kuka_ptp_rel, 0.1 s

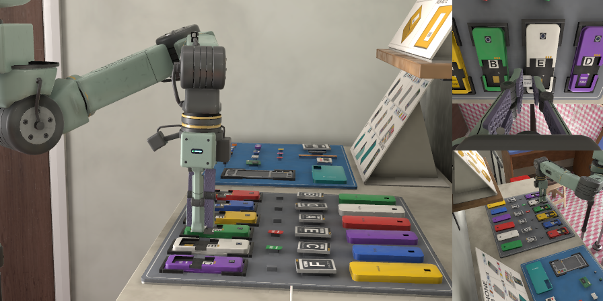R joints -39 108 80 127 -112 -87 -81, 544 -169 52, -2 1 -100, -14 -99 -1, 15. Torso joints 588. Base. Camera 551 -1239 369, 3 98 -19, 100 -3 1

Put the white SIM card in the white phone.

PTP_REL {A1 0.94, A2 0.06, A3 0.00, A4 0.46, A5 0.32, A6 0.20, A7 -1.35}
GRIP(11.8)
